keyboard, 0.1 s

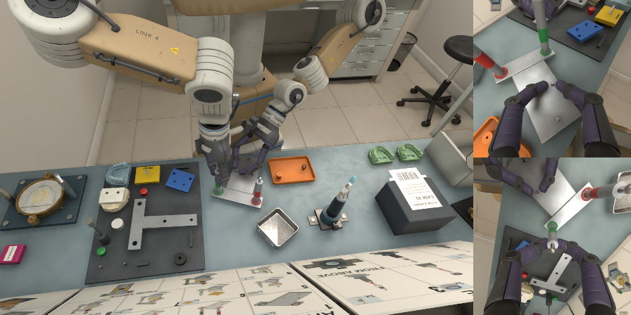R -30 540 385, 0 100 0, 48 0 -88, 6, tips 0 -11 144, 0 12 145. L 28 604 456, -53 66 -53, -70 0 71, 10, tips 0 13 146, 0 -14 146. Base. Camera 630, 3 78 63, 100 -4 0

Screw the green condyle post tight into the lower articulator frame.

R> x6 thumb 0 -13 9 index 0 18 15 L> z12 thumb 0 2 1
